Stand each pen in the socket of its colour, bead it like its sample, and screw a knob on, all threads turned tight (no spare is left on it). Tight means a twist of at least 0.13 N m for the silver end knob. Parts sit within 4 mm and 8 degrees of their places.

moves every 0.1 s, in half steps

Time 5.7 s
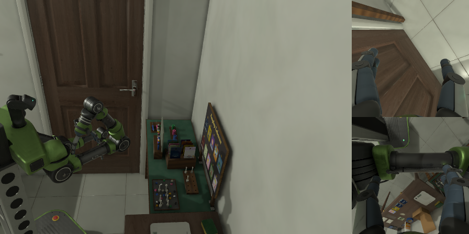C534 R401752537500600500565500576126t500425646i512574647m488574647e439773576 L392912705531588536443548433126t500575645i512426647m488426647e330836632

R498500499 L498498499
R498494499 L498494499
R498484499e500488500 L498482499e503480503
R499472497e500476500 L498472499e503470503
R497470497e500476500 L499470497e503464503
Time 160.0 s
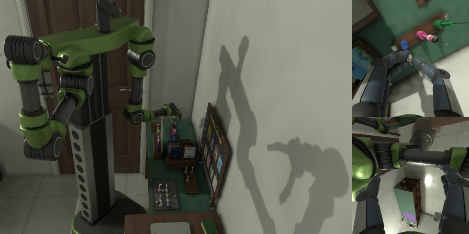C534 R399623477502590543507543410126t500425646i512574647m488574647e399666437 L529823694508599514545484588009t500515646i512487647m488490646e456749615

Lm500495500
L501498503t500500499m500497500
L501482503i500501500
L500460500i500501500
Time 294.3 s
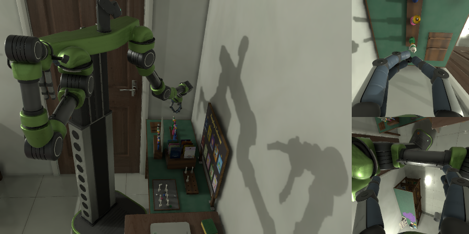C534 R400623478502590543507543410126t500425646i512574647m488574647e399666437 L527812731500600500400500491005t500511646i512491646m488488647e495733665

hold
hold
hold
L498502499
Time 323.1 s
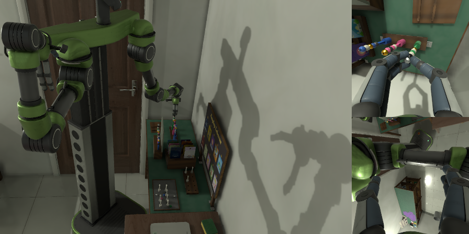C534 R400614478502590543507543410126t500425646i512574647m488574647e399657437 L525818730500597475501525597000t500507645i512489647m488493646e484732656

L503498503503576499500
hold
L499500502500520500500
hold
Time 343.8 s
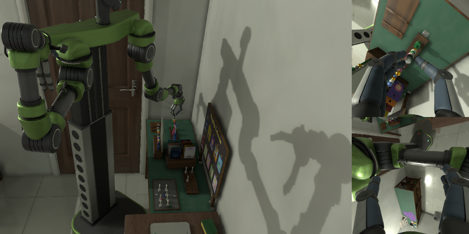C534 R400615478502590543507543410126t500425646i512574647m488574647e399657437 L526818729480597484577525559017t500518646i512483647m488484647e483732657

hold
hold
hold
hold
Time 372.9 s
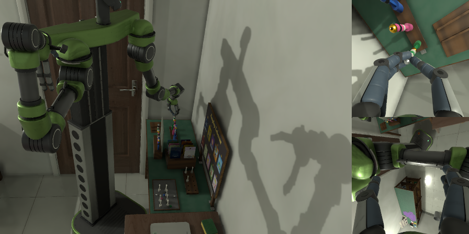C534 R400615478502590543507543410126t500425646i512574647m488574647e399657437 L525819729520597485421525556000t500507645i512495645m488486648e486731658

L503500508502636501500t500502502i500497502m500511498
L504500506502636501500t500504502i500494503
L505500504502636501500t500505502i500492504m500509497
L506500502502632501500i500492504
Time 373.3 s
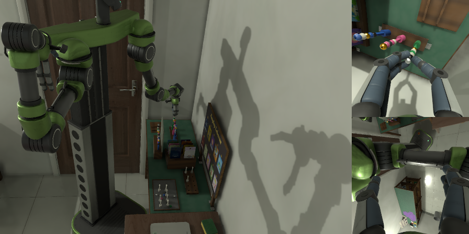C534 R399614478502590543507543410126t500425646i512574647m488574647e399657437 L525819730507597476471525593003t500511647i512491647m488492647e485732657

L505500504500610500500t500500499i500493503
L503500503501584498500t500496497i500498500
L500500504501552498500t500495498i500506497
Lt500497500
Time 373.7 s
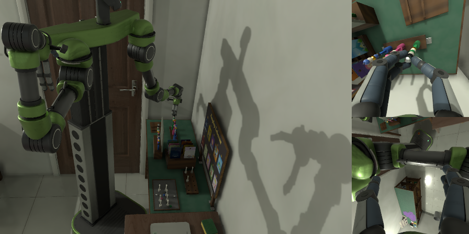C534 R400615478502590543507543410126t500425646i512574647m488574647e399657437 L526819730494597476523524594001t500510645i512487649m488495645e484732657

Lt500497500i500511495
Li500514493
Lt500496499i500515492
Lt500495498i500516491
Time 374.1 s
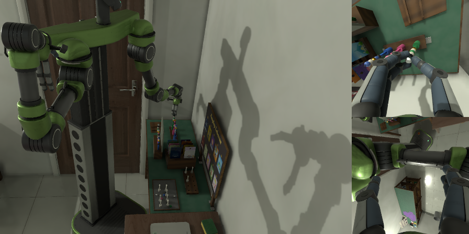C534 R400615478502590543507543410126t500425646i512574647m488574647e399657437 L526819730494597477526524594000t500510646i512491646m488496645e484732656

Lt500496498i500513494
Lt500498499i500504499
Lt500501500i500498501m500499500
Lt500502500i500497500m500497500
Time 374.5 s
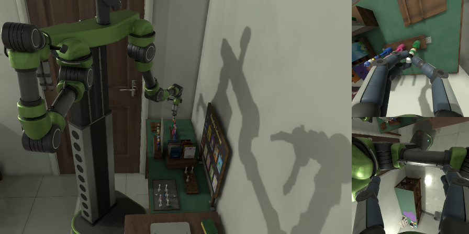C534 R400615478502590543507543410126t500425646i512574647m488574647e399657437 L526819730494597477526524594002t500511646i512489647m488496645e484732656

Lt500503500i500497500m500496500
Lt500504500i500496500m500494501
Lt500509499i500490499m500486501
Lt500507499i500490499m500485501
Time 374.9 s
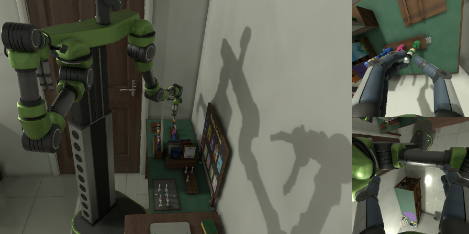C534 R400615478502590543507543410126t500425646i512574647m488574647e399657437 L526819730494597477526524594017t500518646i512482647m488486646e484732656

Li500492499m500486501
Lt500501500i500499500m500496501
Lt500505500i500498500m500496500
Lm500498500
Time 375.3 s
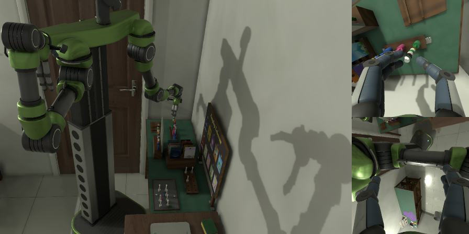C534 R400615478502590543507543410126t500425646i512574647m488574647e399657437 L526819730494597477526524594028t500523645i512477646m488477646e484732656

hold
hold
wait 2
L497498501500482500500t500495500i500504500m500504500
L496498500500458500500
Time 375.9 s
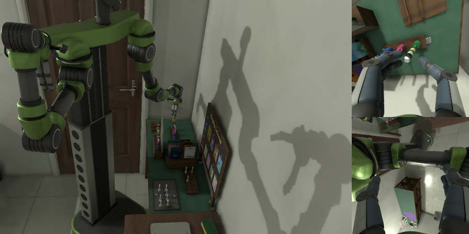C534 R400615478502590543507543410126t500425646i512574647m488574647e399657437 L526819730494597476524524594030t500524645i512477646m488477646e484732656

L492498499500420500500i500504500m500504500
L489500500499386502500t500499500i500501500m500501500
L489500500500364500500t500492498i500506499m500506499
L489500500500352500500t500498500i500503500m500503500
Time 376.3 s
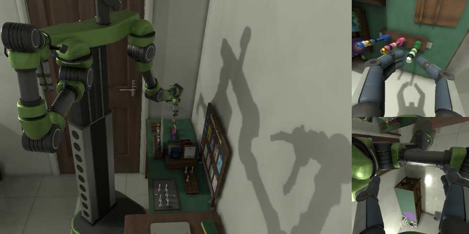C534 R400615478502590543507543410126t500425646i512574647m488574647e399657437 L525819729506597476475525593021t500519645i512481646m488481646e484732657

L490500498502348501500t500491497i500507498m500507498
L491500496501346503500t500502501i500499501m500499501
L492500494501346503500i500499501
L493500495499346502500
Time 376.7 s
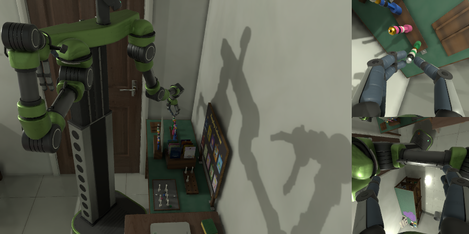C534 R400615478502590543507543410126t500425646i512574647m488574647e399657437 L524819729522597489414525545016t500516645i512483646m488483646e485731658

L496500494500346500500m500499500
L498498495500346500500
L499500493499346502500
L501498494497346501500
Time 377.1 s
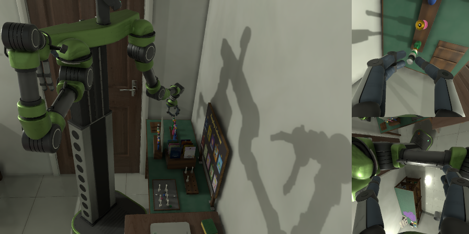C534 R400615478502590543507543410126t500425646i512574647m488574647e399657437 L524819728524597507406525476018t500518645i512483647m488482646e486730660

L503500493497346501500
L505500493498346499500
L504500495498346499500
L505500498498346499500
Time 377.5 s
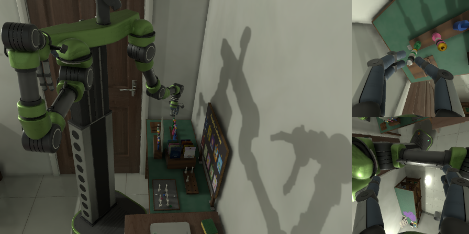C534 R400615478502590543507543410126t500425646i512574647m488574647e399657437 L525819727509597523465525410018t500518645i512483647m488482646e486730661

L507498499498346499500
L506500501498348499500
L506500502498346499500
L505500504498346499500
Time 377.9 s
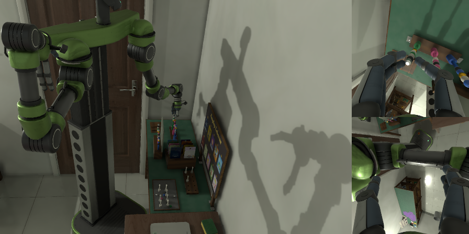C534 R400615478502590543507543410126t500425646i512574647m488574647e399657437 L526819728489597523543525413018t500518645i512483647m488482646e485730660

L506498507499346497500
L505498509499346497500
L502500510501346498500
L501500509501346498500
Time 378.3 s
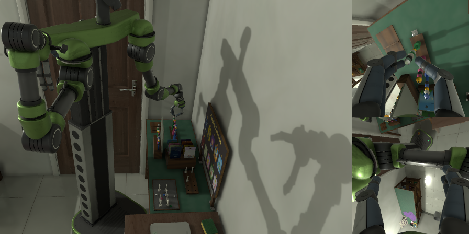C534 R400615478502590543507543410126t500425646i512574647m488574647e399657437 L526819729476597507593525474018t500518645i512483647m488482646e484731659

L499500508501346498500
L499500508501352498500
L499500508501376498500
L499498508501406498500
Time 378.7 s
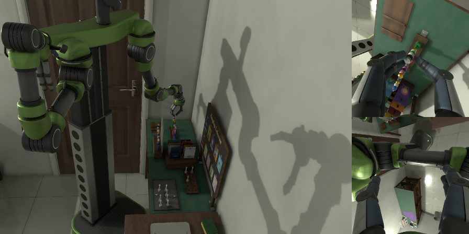C534 R400615478502590543507543410126t500425646i512574647m488574647e399657437 L526819729478597488584525549018t500518645i512483647m488482646e484732657

L500498504501442498500
hold
hold
hold
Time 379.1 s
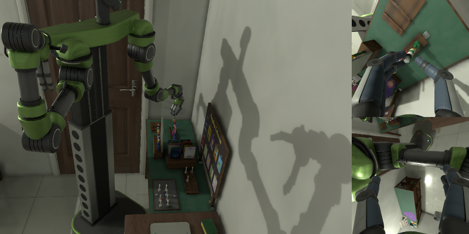C534 R400615478502590543507543410126t500425646i512574647m488574647e399657437 L526819730483597483569524568018t500518645i512483647m488482646e484732656

hold
hold
L497500501500500500500t500492500i500509500m500510500
Lt500491500
Lm500508500
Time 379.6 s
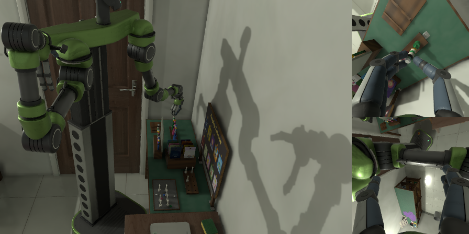C534 R400615478502590543507543410126t500425646i512574647m488574647e399657437 L526819730483597483569524568010t500514646i512487647m488487647e483732656

hold
Lt500495499i500505499m500504499
Lt500493499i500506499m500506499
Lt500492498i500508498m500507498
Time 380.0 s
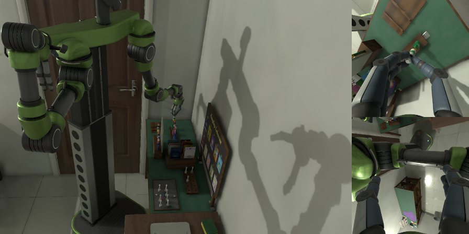C534 R400615478502590543507543410126t500425646i512574647m488574647e399657437 L526819730483597483569524568002t500510646i512491647m488491647e483732656

Lt500491497i500509496m500508497
Li500509495m500508496
Lt500492496i500509495
hold
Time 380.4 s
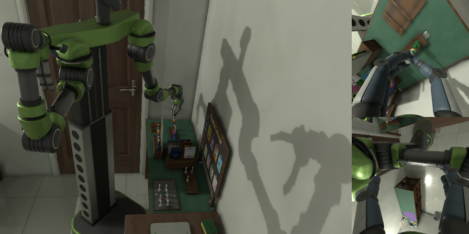C534 R400615478502590543507543410126t500425646i512574647m488574647e399657437 L526819730483597483569524568000t500509646i512493646m488492647e483732656

hold
hold
hold
L499500502
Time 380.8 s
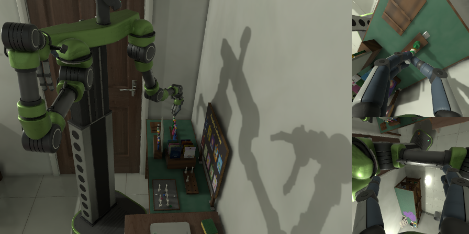C534 R400615478502590543507543410126t500425646i512574647m488574647e399657437 L526819730483597483569524568000t500508645i512496645m488491647e483732656

Lt500501500i500494503m500502499
L499500502500504500500t500502500i500489505m500503499
L500500500500518500500i500487505m500504498
L501500498500538500500i500489504m500506498
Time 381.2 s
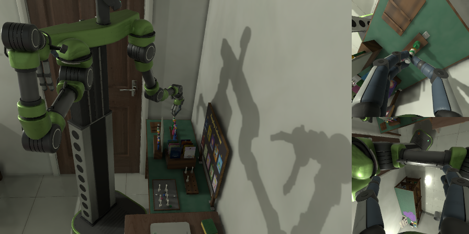C534 R400615478502590543507543410126t500425646i512574647m488574647e399657437 L526819730482597484571524567004t500511646i512487649m488492647e484732656

L502500496500572500500t500499500i500496501m500505498
L501500494500602500500t500498500i500505498m500501500
L501500494500622500500t500499500i500508497m500498501
L501498494498632499500i500508497m500497501
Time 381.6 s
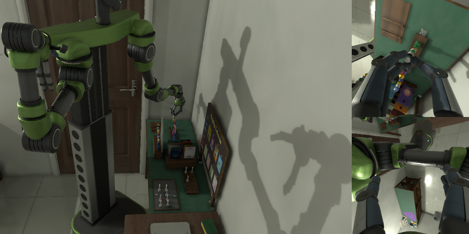C534 R400615478502590543507543410126t500425646i512574647m488574647e399657437 L526819729476597493593525528002t500510646i512486649m488495646e483732657

L501498494498636499500i500510495m500496501
L498498495499636497500t500498500i500514494m500494502
L496500494499636497500t500497499i500516492m500493502
L496500494499636497500t500495498i500516492m500493502
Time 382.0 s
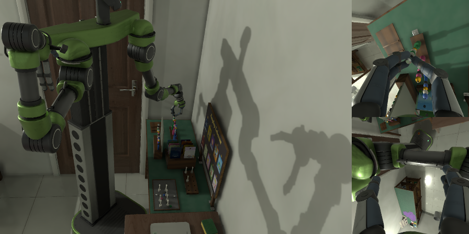C534 R400615478502590543507543410126t500425646i512574647m488574647e399657437 L526819728478597511588525459002t500511646i512494645m488490647e484731658

L493500495498636499500t500494497m500497501
L493500495498636499500t500494497i500502500m500502499
L493500497500636500500t500498500i500493505m500508498
L490500498500636500500t500500501i500491505m500513496
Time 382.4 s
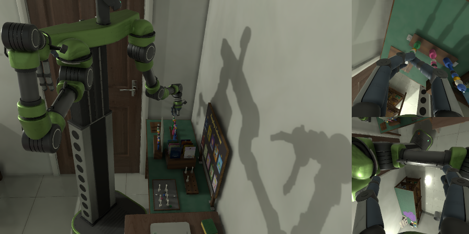C534 R400615478502590543507543410126t500425646i512574647m488574647e399657437 L526819727491597523537525410000t500508645i512500643m488488648e485731660

L489500500499636502500t500501501i500488505m500516494
L489500500497630501500t500501500i500481507m500517493
L491500501497608501500i500477508m500517492
L493500501497580501500t500499499i500476506m500514492
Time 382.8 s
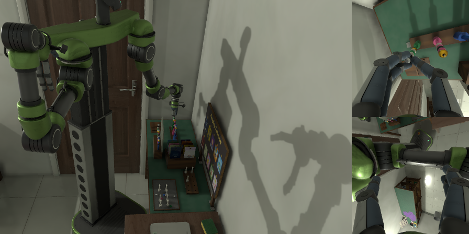C534 R399615478502590543507543410126t500425646i512574647m488574647e399657437 L525819727508597523470525408000t500510646i512486649m488501643e486730661

L497500501499548502500i500487502m500501498
Li500507498m500493503
Li500515496m500490504
Lt500499500i500515496m500492504
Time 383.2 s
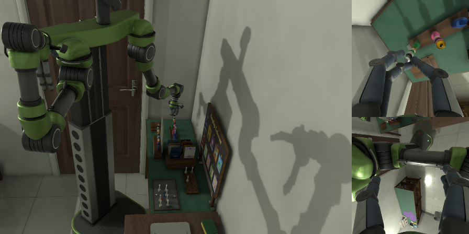C534 R400615478502590543507543410126t500425646i512574647m488574647e399657437 L525819727512597521451524416002t500509645i512483649m488497644e486730661

hold
Li500511496m500497501
Lt500498500i500514495
Lt500497499i500517492
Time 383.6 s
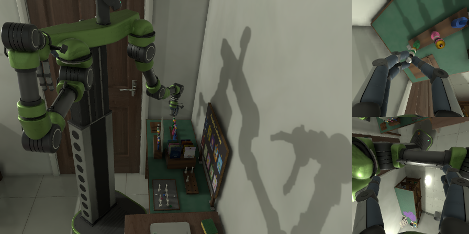C534 R400615478502590543507543410126t500425646i512574647m488574647e399657437 L525819727512597521451524416002t500511646i512490648m488492646e486730661

Lt500496499
Lt500498499i500506497
Lt500499500i500498501
Lt500501500i500496501m500498500
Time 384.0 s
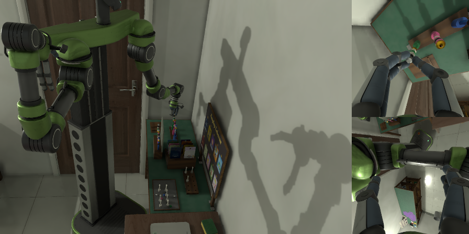C534 R400615478502590543507543410126t500425646i512574647m488574647e399657437 L525819727512597521451524416003t500512646i512490647m488492646e486730661

Lt500503500i500496500m500497500
Lt500504500i500496500m500496500
Lt500509499i500492499m500491500
Lt500507499
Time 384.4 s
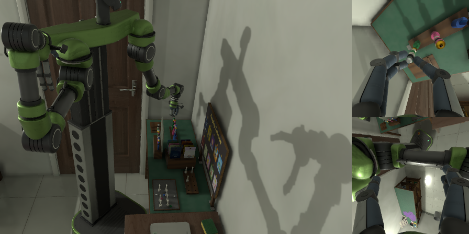C534 R400615478502590543507543410126t500425646i512574647m488574647e399657437 L525819727512597521451524416013t500516646i512485647m488487646e486730661

Lt500504499i500496499
hold
hold
Lm500499500
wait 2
Lt500489500i500511500m500511500
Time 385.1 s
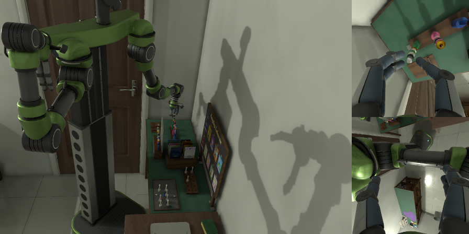C534 R400615478502590543507543410126t500425646i512574647m488574647e399657437 L525819727512597521451524416021t500520645i512481647m488481646e486730661

hold
Lm500509500
hold
Lt500496500i500506499
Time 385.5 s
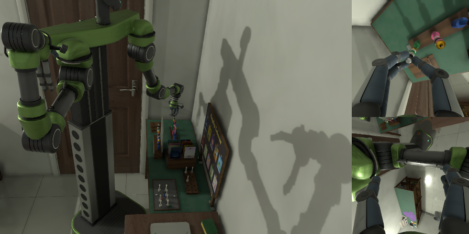C534 R400615478502590543507543410126t500425646i512574647m488574647e399657437 L525819727512597521451524416004t500511646i512489647m488491647e486730661

Lt500494499i500508498m500502500
Lt500493498i500510497m500503499
Lt500492497i500512496m500504499
Lt500492497i500513495
Lt500492496i500513494
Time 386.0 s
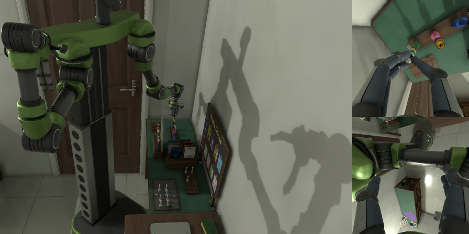C534 R400615478502590543507543410126t500425646i512574647m488574647e399657437 L525819727512597521451524416001t500510646i512491648m488492647e486730661

hold
hold
L497500503499518497500
L496500505499538497500
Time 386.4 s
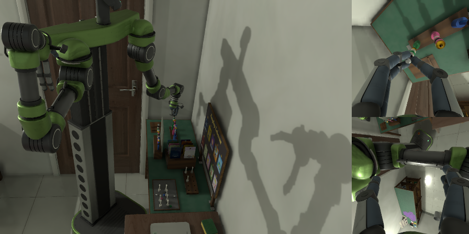C534 R400615478502590543507543410126t500425646i512574647m488574647e399657437 L525819727512597521450524417000t500509646i512492647m488492647e486730661

L493502506501572498500
L492500508500600500500
L492500508500622500500
L493500510500630500500t500500501i500499499m500499499
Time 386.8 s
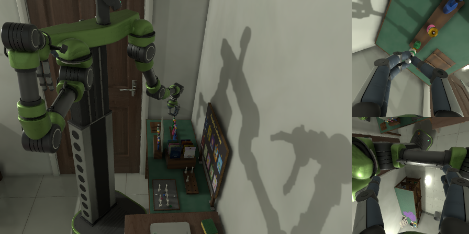C534 R399615478502590543507543410126t500425646i512574647m488574647e399657437 L524819728521597513419525447000t500509645i512492647m488493647e486730661

L495500511500634500500m500498499
L496500509499636502500
L498500510501636503500t500498499i500504498m500497501
L501500509501636503500t500496497i500507497
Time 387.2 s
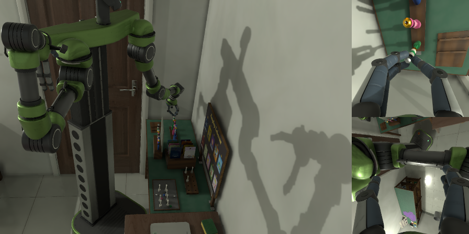C534 R399615478502590543507543410126t500425646i512574647m488574647e399657437 L524819729524597495404525515003t500511647i512488647m488491646e486730660

L501500509502636501500t500495496i500510496m500499502
L503500508500636500500
L503500508500636500500
L506498507500636500500
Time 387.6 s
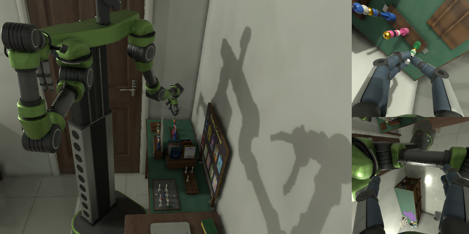C534 R400615478502590543507543410126t500425646i512574647m488574647e399657437 L525819730515597480440525576001t500509644i512493645m488490648e485731658

L506498507502636501500t500500502i500498502m500504498
L507498505503632499500t500500503i500497503m500506496
L506500502503612499500t500500504i500497503m500506496
L502500501503584499500t500499502m500505496
